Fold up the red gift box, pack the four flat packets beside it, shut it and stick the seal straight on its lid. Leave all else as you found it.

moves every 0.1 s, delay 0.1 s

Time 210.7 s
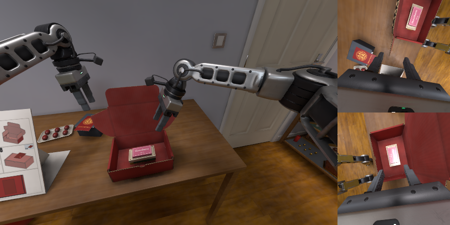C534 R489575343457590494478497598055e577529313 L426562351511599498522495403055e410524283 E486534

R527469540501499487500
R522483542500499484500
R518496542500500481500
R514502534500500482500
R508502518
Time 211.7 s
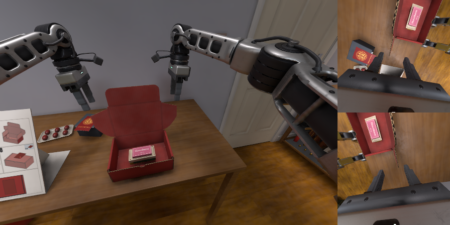C534 R505562368491599493478504597055e555519316 L426562351511599498522495403055e410524283 E486534

R497533500500496500500 L504533499
R496538500500495500500 L504538500
R497532500500497500460 L504532500500500500460
R498517500500498500460 L502517500501500500460
R499504500500499500460 L500504500501500500462
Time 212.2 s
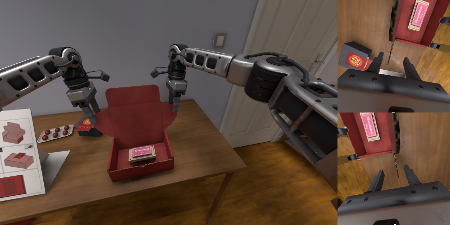C534 R504577368491599493472505596055e555526317 L428577350511599498522495403050e407532282 E486534

R500500499500500500487
R501500499500500500485 L500499500500500500488
hold
R501500498501504500500 L501499498500497500500
R502499494502512500500 L502499493502488501500
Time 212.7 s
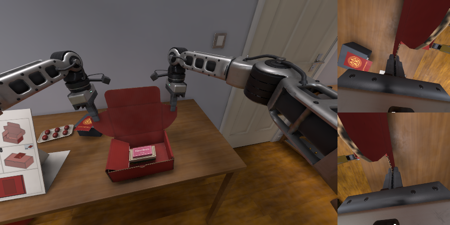C534 R503578368491599493472504596002e555527317 L429578350511599498522496403002e406533282 E486534

R502500488504522501500e526491496 L504500488504479501500
R502500482506531502500e533490494 L507501483506470501500
R501501478507538503500 L510501481507463500500
R498502476507543504500 L513502481508459499500
R495504476507545506500 L515503482508457498500
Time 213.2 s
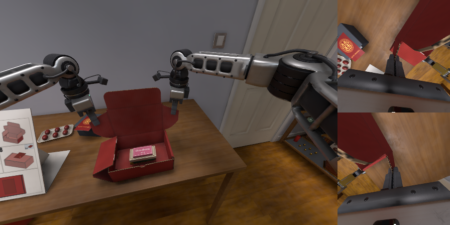C534 R504578361489599507516495599002e569523315 L431578344507599511561505421002e395535274 E486534

R492505477506545507500 L517505484509457496500
R490506479506543508500 L518506487509458495500
R489506482505542509500 L518506490509460494500
R488507485505539510500 L518507492509463493500
R488510488505535510500 L517510494509466493500
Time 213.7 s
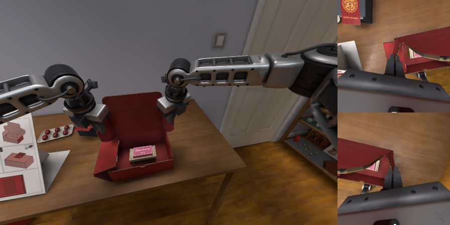C534 R500579350489595528583493555002e574520313 L439579336497595530599508487002e390537269 E486534

R491513489506527509500 L514513494510473495500
R497515489509514506500 L509515492511486498500
R502518488512504503500e504503500 L505518489512496501500
R504522486514501502500 L503522486513500503500
R505527485514500502500 L501527485513502505500
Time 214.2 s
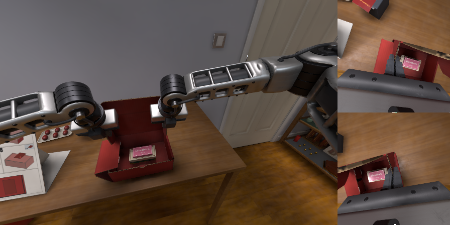C534 R496581344489586549598502519002e573519313 L445581333489587549596498527003e390541269 E486534

R505534485513500502500 L500534484512502506500
R504531490513500503500 L500533487512503505500
R504535489511500503500 L500538484510503505500
R499502502500500500500 L499502502500500500500
L498498506496500499500
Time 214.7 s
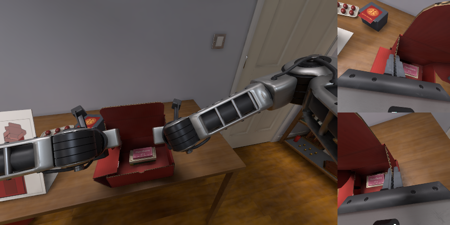C534 R497587339484565575598501519002e571526316 L446584329482565574596495528003e387548266 E486534

hold
R499499500
L501501500
hold
hold
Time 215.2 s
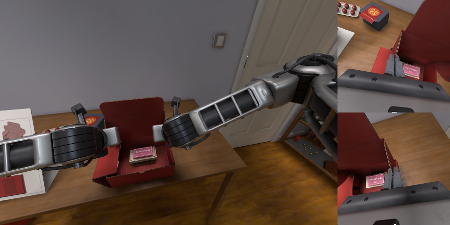C534 R497585340486569571598501519002e572524314 L446583330482568571596496529002e388546266 E486534

R499498502497500500500 L501500502499501499500
R499496504493500500500 L500498505495501498500
R498495505491500499500 L499496507493503498500
R498494506490500499500e503490498 L497495507491506498500
R498494506489499499500e502492498 L493496507491514498500
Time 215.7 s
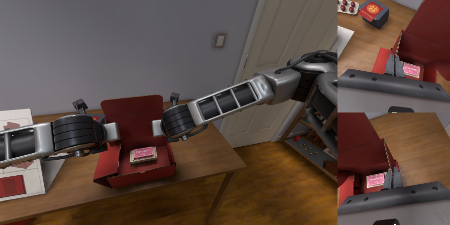C534 R497584342487575565598500519002e572522314 L446582331484574566596497528002e388545266 E486534

R498494506490499500500e502494498 L489496506492523498500
R498496504492500500500 L485498506494532498500
R498497503495500501500 L483499505496537498500e478492467
R498499502497500502500 L483501506498538498500e485493475
R499500501499500502500 L484501507499537498500
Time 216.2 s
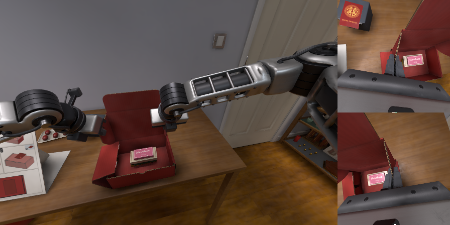C534 R496582345490584553598500520002e572519313 L439580334513583555598497481002e380540255 E486534

R499500500 L486502508500536498500
L487502510501536498500
L488502511500537497500
L489502514500538498500
L491503515500539498500
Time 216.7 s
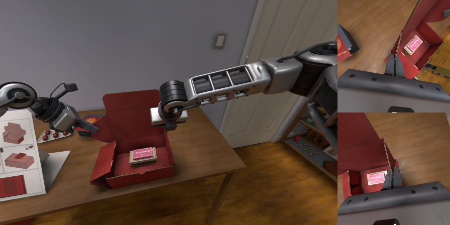C534 R496582345490585551598500520002e572519313 L431580339546582533563496422002e379541254 E486534

L495503514500536498500
L497503513500531498500
L498503511499526498500
L499503509499521498500
L500503505499515499524
